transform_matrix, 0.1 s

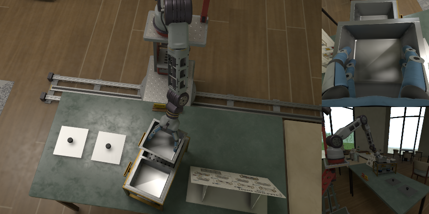R 769 67 260, 59 -16 -79, -26 -97 0, 121, tips 19 -65 149, 18 72 148, -18 70 147, -18 -62 152. Base. Camera 1266 128 1607, -45 -7 -89, -14 99 0
matrix: 0.762 -0.260 0.593 0.769 -0.205 -0.966 -0.159 0.067 0.614 0.000 -0.789 0.260; gripper: 0.121; thumb: 0.019 -0.065 0.149; index: 0.018 0.072 0.148; middle: -0.018 0.070 0.147; ring: -0.018 -0.062 0.152
base: 0.000 0.000 0.000

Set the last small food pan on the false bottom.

matrix: 0.762 -0.260 0.593 0.769 -0.206 -0.965 -0.160 0.067 0.614 0.000 -0.789 0.261; gripper: 0.126; thumb: 0.018 -0.082 0.142; index: 0.018 0.107 0.125; middle: -0.018 0.103 0.128; ring: -0.018 -0.105 0.125
